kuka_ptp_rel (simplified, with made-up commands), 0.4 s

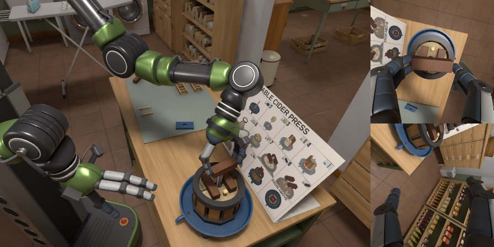R joints -8 -17 133 0 -106 0, 458 -171 294, 76 10 -64, 63 9 77, 126, tips 0 -75 146, 12 74 147, -12 74 147. L joints -11 35 64 41 -110 62, 642 20 254, 14 -15 -98, -72 -69 0, 75, tips 0 47 146, 12 -46 147, -12 -46 147. Torso joints 822. Base. Camera 639 -407 773, -18 72 -67, 97 25 1

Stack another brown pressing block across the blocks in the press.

R: PTP_REL {A1 0.00, A2 -0.06, A3 0.04, A4 0.00, A5 0.03, A6 0.00}
L: PTP_REL {A1 -0.73, A2 3.04, A3 -10.46, A4 -2.09, A5 4.44, A6 -6.55}
L: GRIP(60.5)
